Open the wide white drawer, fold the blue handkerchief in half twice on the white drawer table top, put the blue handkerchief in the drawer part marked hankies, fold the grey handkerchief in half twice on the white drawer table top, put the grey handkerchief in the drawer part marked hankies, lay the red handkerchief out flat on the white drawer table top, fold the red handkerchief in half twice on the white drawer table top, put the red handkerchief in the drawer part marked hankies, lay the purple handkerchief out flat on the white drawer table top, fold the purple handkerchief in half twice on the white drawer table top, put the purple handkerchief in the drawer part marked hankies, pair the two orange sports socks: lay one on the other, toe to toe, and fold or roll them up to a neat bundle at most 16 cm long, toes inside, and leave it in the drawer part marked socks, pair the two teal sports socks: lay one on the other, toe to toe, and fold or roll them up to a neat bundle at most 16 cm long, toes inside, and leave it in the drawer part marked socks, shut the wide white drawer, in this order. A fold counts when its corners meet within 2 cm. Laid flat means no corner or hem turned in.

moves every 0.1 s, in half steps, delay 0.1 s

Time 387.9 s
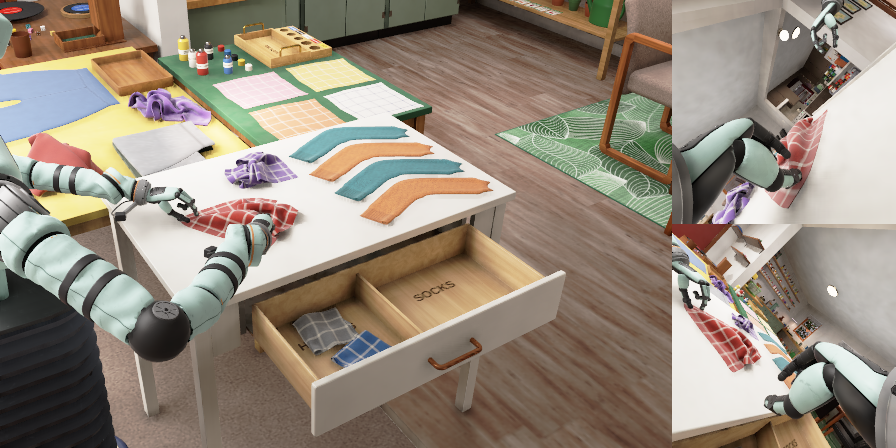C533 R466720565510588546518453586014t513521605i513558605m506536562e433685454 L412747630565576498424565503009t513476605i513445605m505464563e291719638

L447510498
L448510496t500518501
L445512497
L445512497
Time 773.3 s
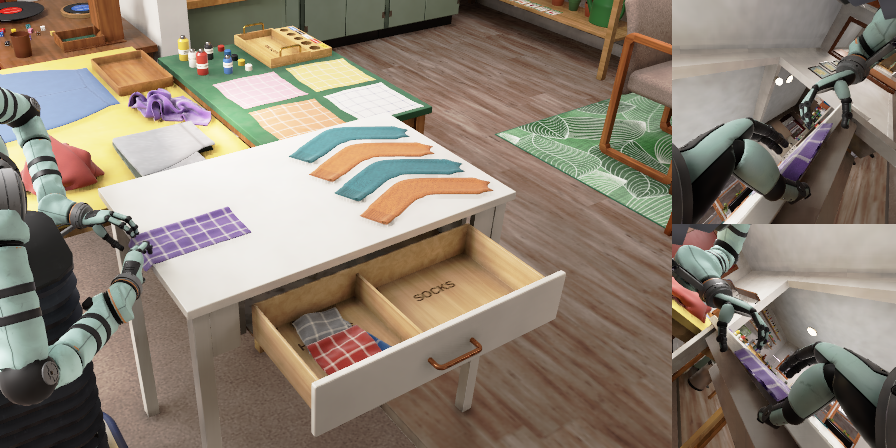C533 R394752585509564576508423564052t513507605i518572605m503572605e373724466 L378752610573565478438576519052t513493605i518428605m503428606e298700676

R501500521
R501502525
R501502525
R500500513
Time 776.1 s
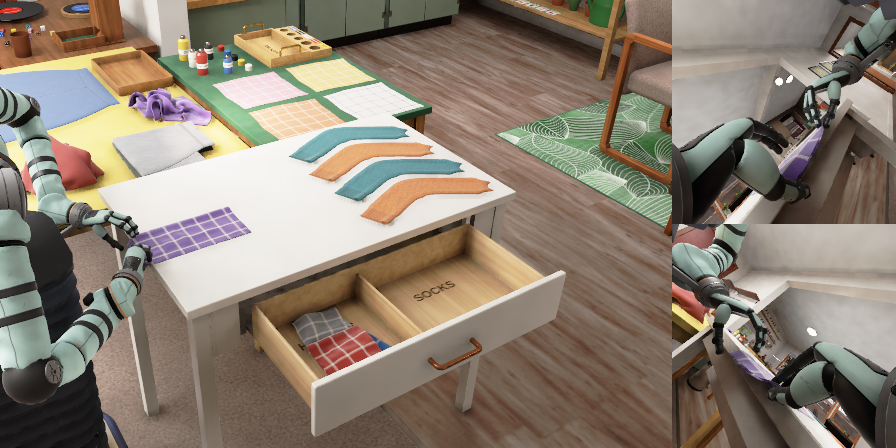C533 R394750587509564576508423564001t513531605i518544606m503544606e374724467 L378751610573565478438576519052t513493605i518428605m503428606e298700676

Rt500508499m501497499
R499502497498500499500t500508498i499496499m501496498
Rt501515495i499492497m501493496
Rt502521492i498487495m501490496
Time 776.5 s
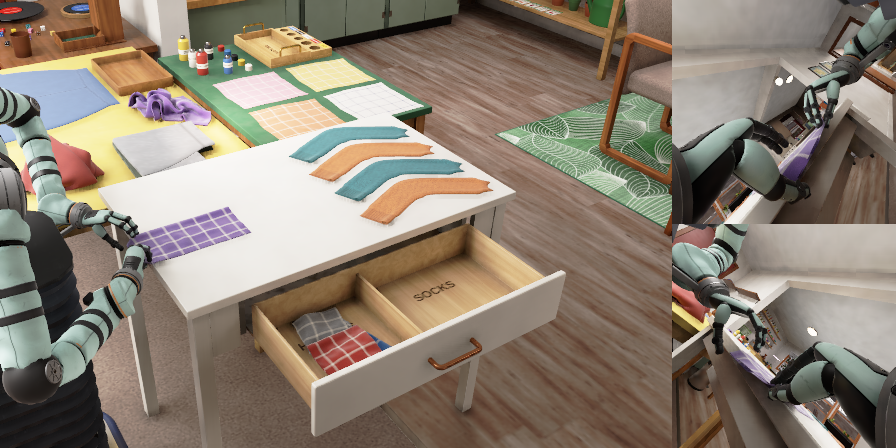C533 R394750587510565576508424564000t513532606i518543606m503543607e374724467 L378751610573565478438576519052t513493605i518428605m503428606e298700676

Rt502521492m501491496
Rm501491496
Rt501521492i497488495
hold
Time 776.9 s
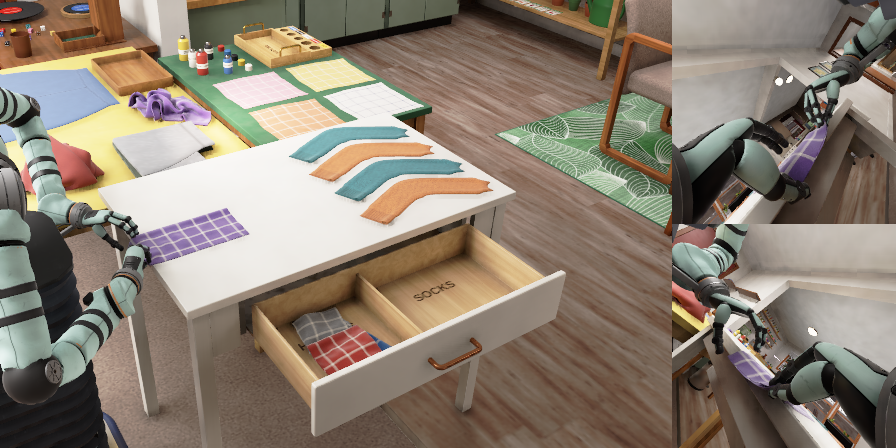C533 R394750587510565576508424564000t513533605i520541605m504541606e374724467 L378751610573565478438576519052t513493605i518428605m503428606e298700676

hold
hold
hold
R498504499
L504504497t500503500i500498500m500498500
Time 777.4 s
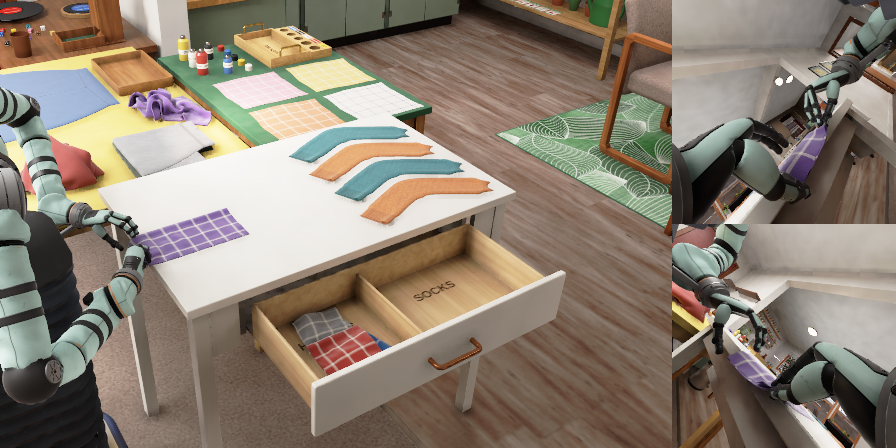C533 R394750587510565576508424564000t512533605i516541605m504541606e374724467 L378751610573565478438576519052t513493605i518428605m503428606e298700676

L513510493498500499500
L518512491i500498500
L519508489
L521504490
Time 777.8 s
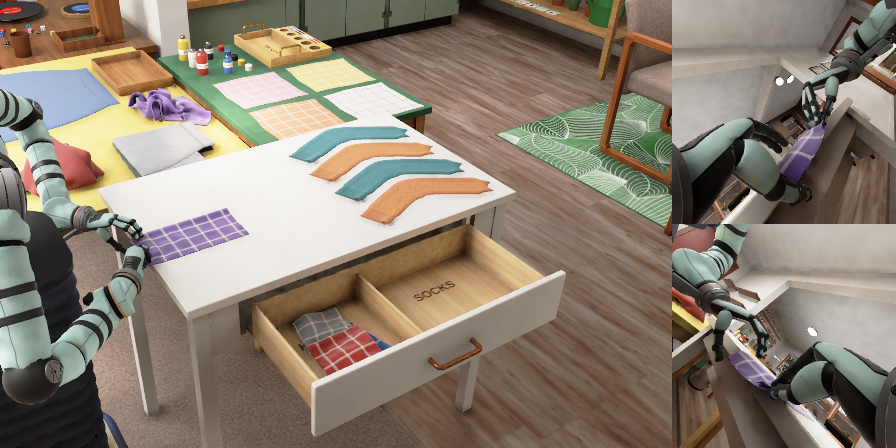C533 R394750587510565576508424564000t512533605i516541605m504541606e374724467 L381753609573564477439577519056t513495605i518426606m503427606e300702674

L522502491
L517500493
hold
hold
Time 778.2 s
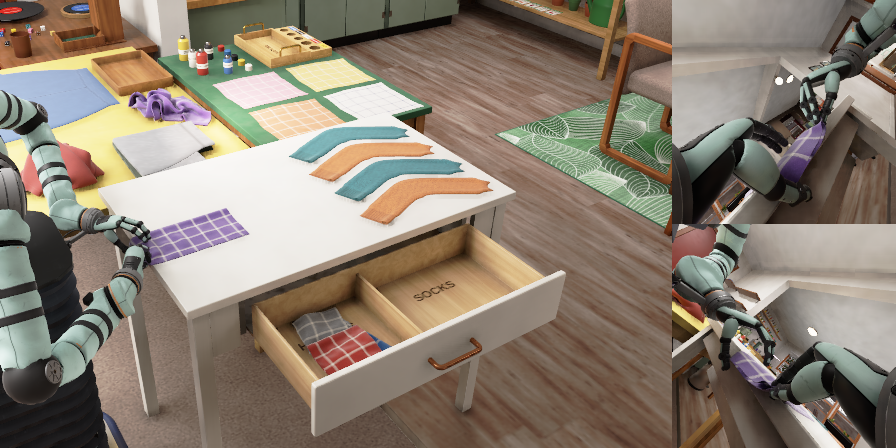C533 R394750587510565576508424564000t512533605i516541605m504541606e374724467 L385753607573564477439577519057t513496605i518426606m503426606e303704673

hold
R498502499 L487502500
R498500499 L478502500
R498498499 L480502499
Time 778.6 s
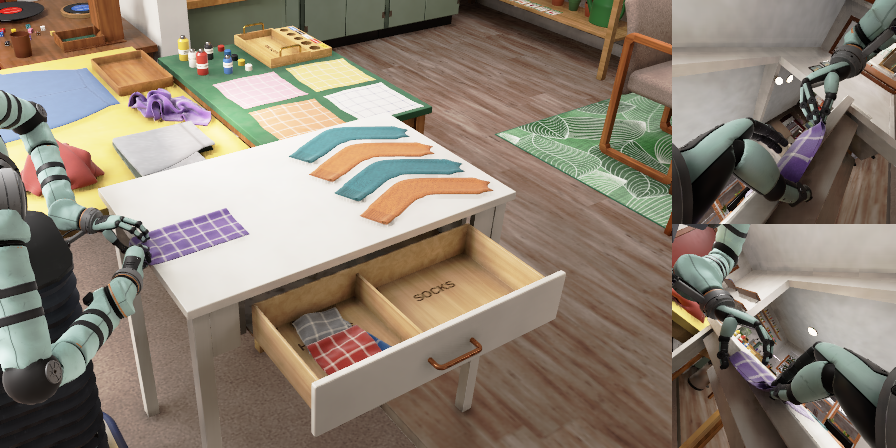C533 R394750587510565576508424564000t512533605i516541605m504541606e374724467 L383753607573564478439577519057t513496605i518426606m503426606e302703673

R498496499 L487504498
R496492498 L495512497
R496492498 L496518498
L498512499
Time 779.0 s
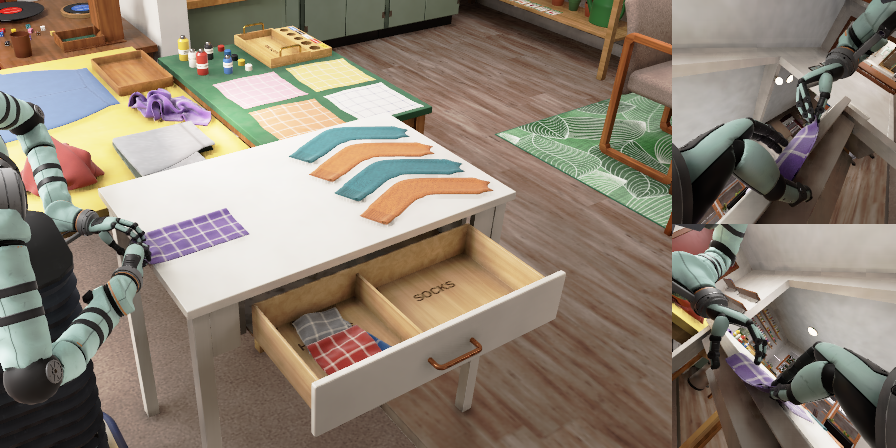C533 R394748587510565576508424564000t511533605i516541605m504541606e375723467 L382756607573564477439577519057t513496605i518426606m503426606e301705673

R498500499 Le518496500
hold
hold
hold
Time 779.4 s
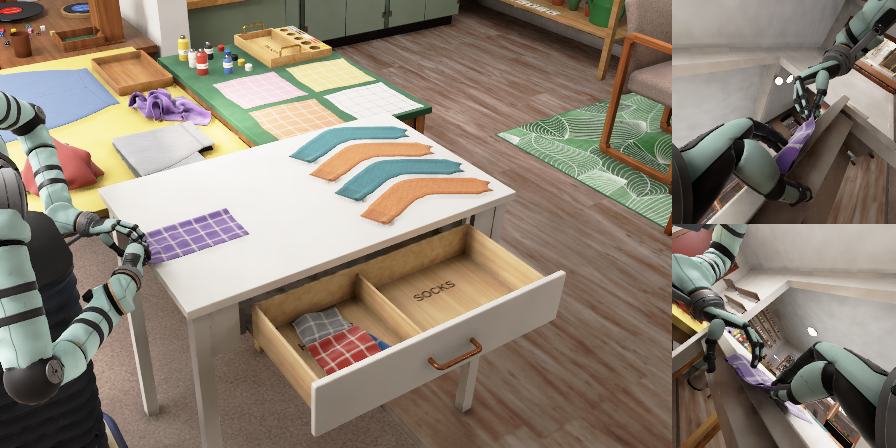C533 R394748587510565576508424564000t511533605i516541605m504541606e375723467 L382756608573564477439577519057t513496605i518426605m503426606e302704673

hold
L497504496
L499506497
R502502501 L502504501
R505502503 L505504503
R506500505 L510504507m500501500
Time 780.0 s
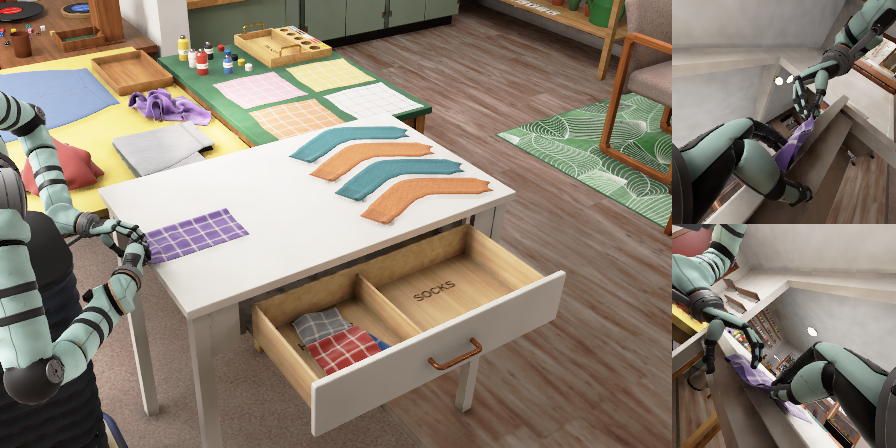C533 R394748587510565576508424564000t512533605i516541605m504541606e375723467 L382756608573564477439577519058t513496605i518425605m503425606e302705673

R508500506 L512502508m500501499
hold
R500502500 Li500502500
L498502499m500502500
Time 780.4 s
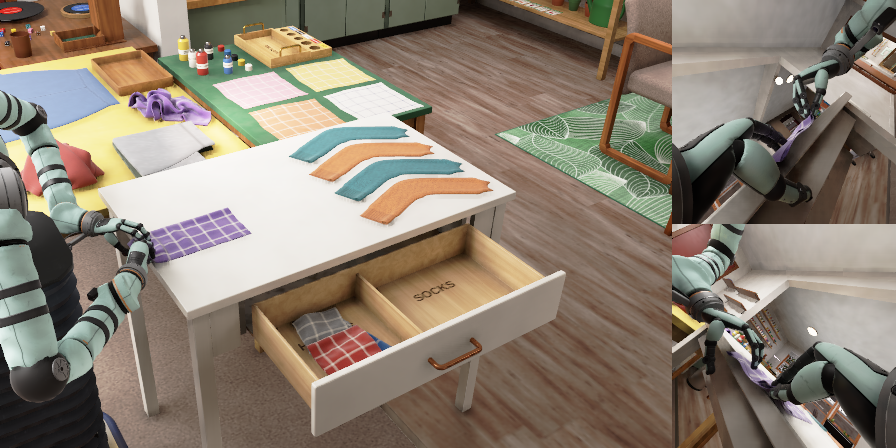C533 R396748588510565576508424564000t511533605i516541605m504541606e377723468 L384757609573564477439577519058t513496605i518425605m504425605e303704673

hold
hold
hold
L496496498i500503500
L496488498
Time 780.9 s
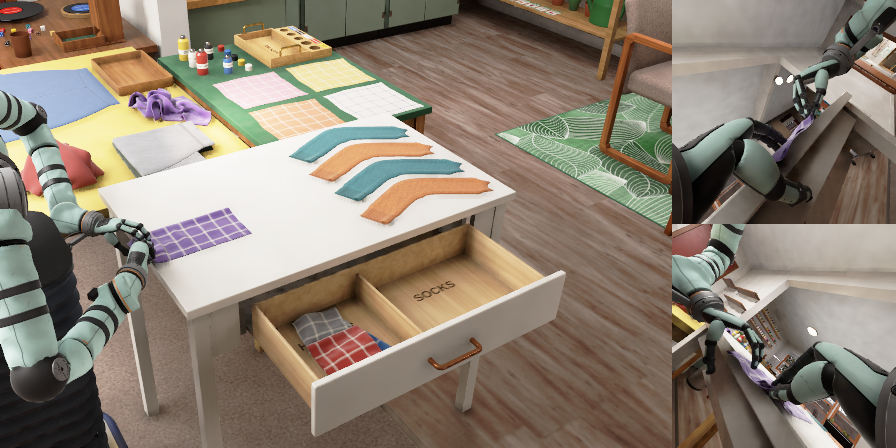C533 R396748588510565576508424564000t512533605i516541605m504541606e377723468 L384756609573564477439577519058t513496605i518425605m504425605e303704673

L498486495i500501500
L499486493i500499500m500499500
L501486489
L502488487
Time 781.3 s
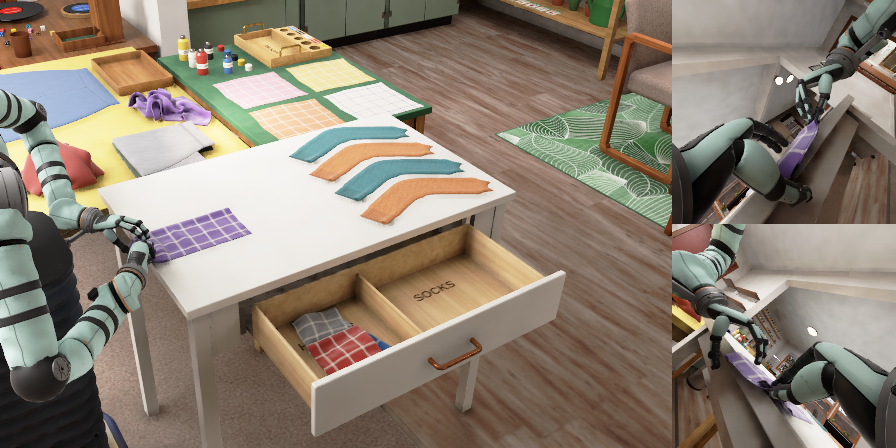C533 R396748588510565576508424564000t512533605i516541605m504541606e377723468 L384753608573564477438577519057t513496605i518427605m504426605e303703674

L500492491500500500500i500499500
hold
hold
hold
L499498497
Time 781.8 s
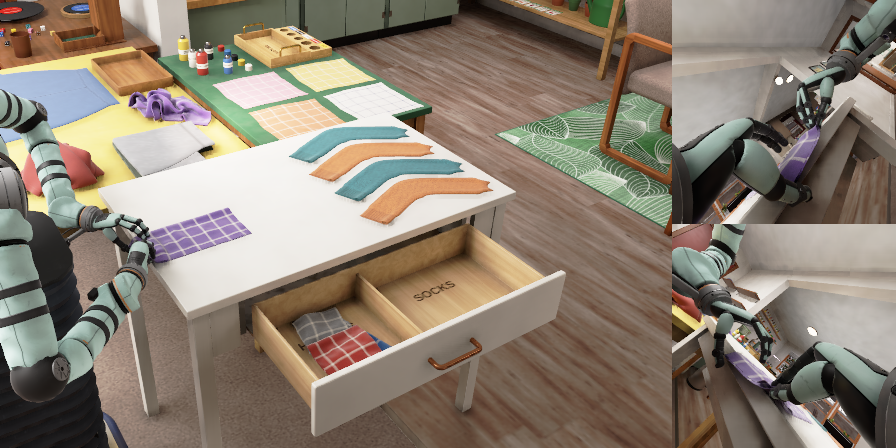C533 R396748588510565576508424564000t511533605i516541605m504541606e377723468 L385752607573564478438576519057t513496605i518426605m504426605e303703674

L499496497
hold
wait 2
L496500498t500496500i500505500m500505500
L494500499
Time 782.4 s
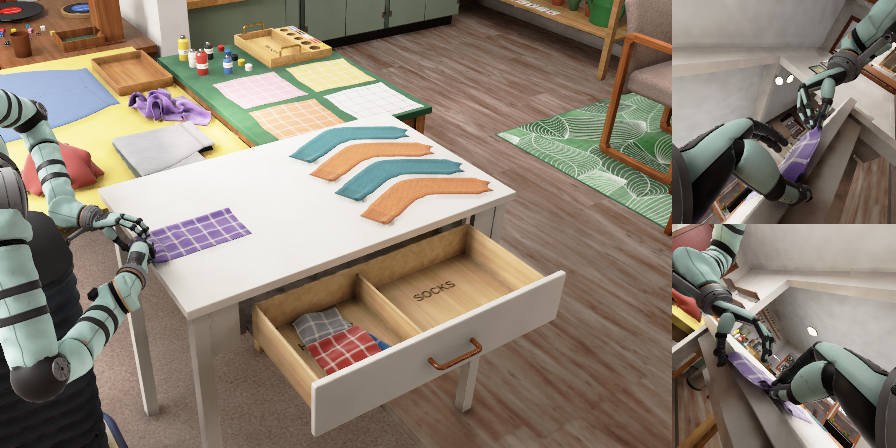C533 R396748588510565576508424564000t511533605i516541605m504541606e377723468 L385751607573564478438577519057t513496605i518426605m504426605e303703674

L491500500i500505500m500505500
Lt500496500i500505500m500505500
L494498499i500505500m500505500
L494498499t500497500i500505500m500505500
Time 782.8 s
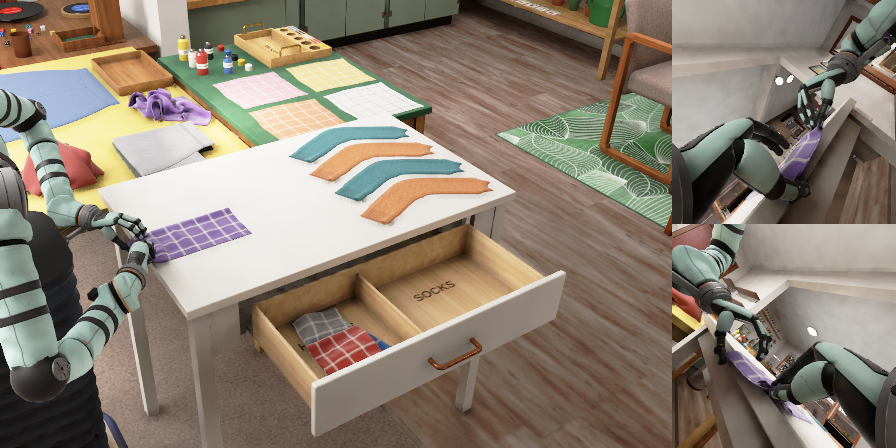C533 R396748588510565576508424564000t511533605i516541605m504541606e377723468 L384751607573564478438577519046t513491605i518433605m504433605e302702674

L494500499t500496500i500505500m500505500
L491500500t500496500i500505500m500504500
Lt500496500i500505500m500504500
L494500499t500495500i500505500m500504500
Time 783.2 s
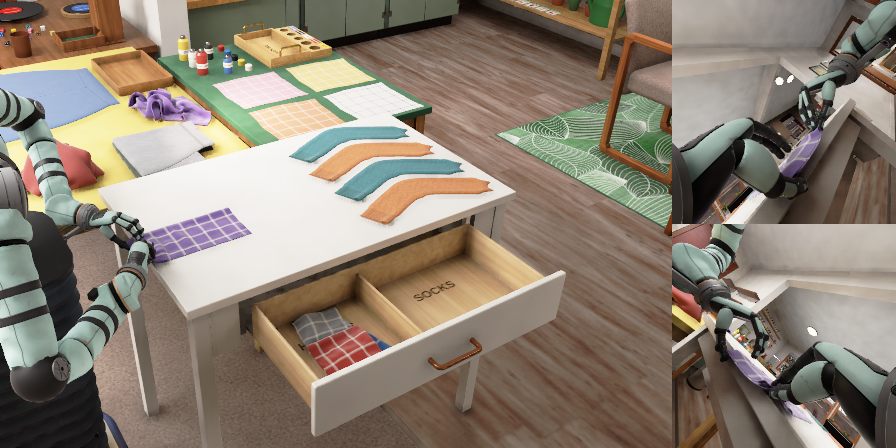C533 R396748588510565576508424564000t511533605i516541605m504541606e377723468 L383751608573564478438577519035t513486605i518440605m504439605e301702674

L494500499t500495500i500505500m500504500
L494500499t500495500i500505500m500504500
L493500501t500495500i500505500m500504500e513492502
L491500500t500495500i500505500m500504500
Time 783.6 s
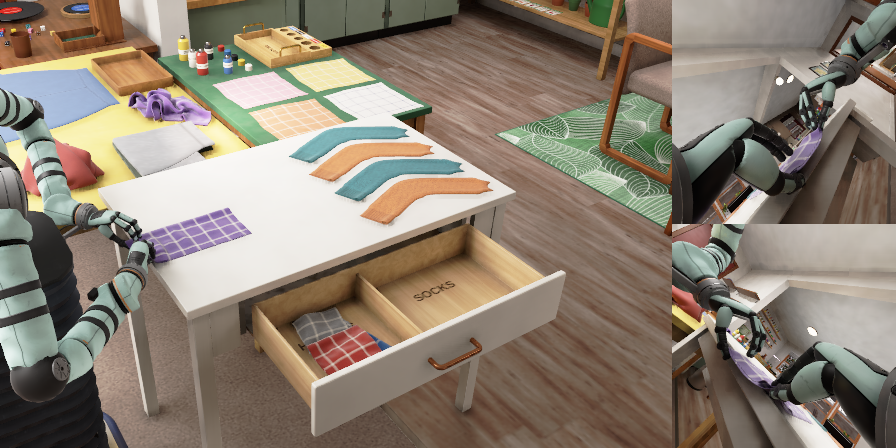C533 R396748588510565576508424564000t511533605i516541605m504541606e377723468 L382750608573564478438577519025t513481605i518445605m504443605e301702675

Lt500494500i500505500m500504500
L494500499t500494500i500506500m500504500
L493498501t500494500i500506500m500504500
L494500499t500494500i500506500m500504501
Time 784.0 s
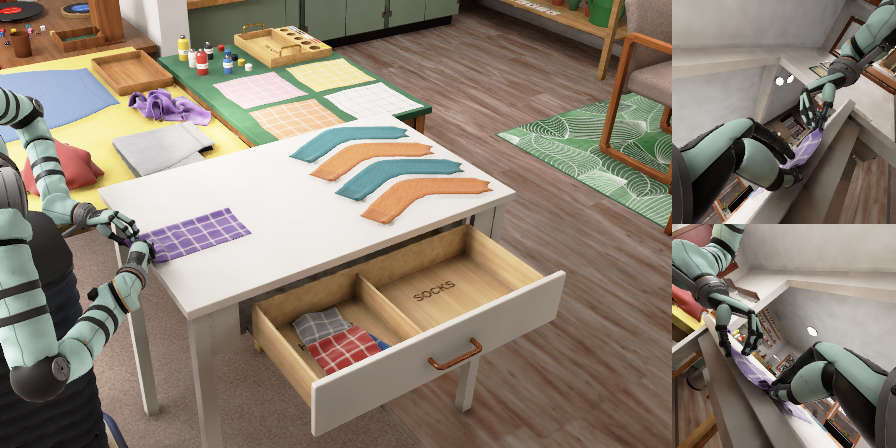C533 R396748588510565576508424564000t511533605i516541605m504541606e377723468 L381750608573564478438577519013t513475605i518451606m504448605e301701675

Lt500494499i500506499m500505500
L496500498t500494500i500506499m500505500
Lt500495500i500505499m500506500
Lt499495500i500504499m500505500
